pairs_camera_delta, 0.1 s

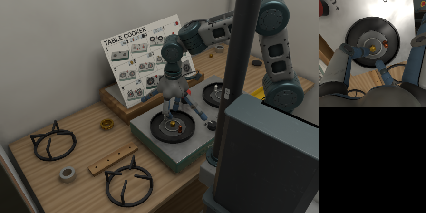R 48 18 1032, 2 77 64, -44 58 -68, 28, tips 0 -24 157, 124 0 138, 0 23 157, -124 0 138. Base. Camera 832, -2 -77 -64

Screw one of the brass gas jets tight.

position x=+0 y=+7 z=+6 rotation rx=+0.5 ry=+0.0 rz=+0.0 grip=+1 thumb thumb_x=+0 thumb_y=+0 thumb_z=+0 index index_x=-1 index_y=+0 index_z=-1 middle middle_x=+0 middle_y=+1 middle_z=+0 ring ring_x=+0 ring_y=+0 ring_z=+0 | base forward=+0 left=+0 turn_left=+0.0
